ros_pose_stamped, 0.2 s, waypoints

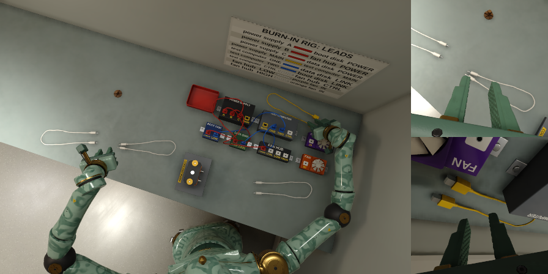R 625 -608 79, 57 7 -82, -15 99 -1, 26. L 650 277 274, 57 0 -82, 0 -100 0, 26. Base. Camera 442 -54 1272, 18 -5 -98, -21 -98 1
right_pose: {position: {x: 0.6247, y: -0.6080, z: 0.0793}, orientation: {x: -0.071, y: 0.952, z: 0.016, w: 0.299}}
right_gripper: {position: 0.0259}
left_pose: {position: {x: 0.6496, y: 0.2768, z: 0.2745}, orientation: {x: 0.954, y: 0.001, z: 0.298, w: 0.000}}
left_gripper: {position: 0.0261}
base: {forward: 0.0000, left: 0.0000, turn_left: 0.000}

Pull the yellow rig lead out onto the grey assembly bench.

right_pose: {position: {x: 0.6243, y: -0.6078, z: 0.0794}, orientation: {x: -0.069, y: 0.952, z: 0.018, w: 0.297}}
left_pose: {position: {x: 0.6496, y: 0.2773, z: 0.2743}, orientation: {x: 0.954, y: 0.001, z: 0.298, w: 0.001}}
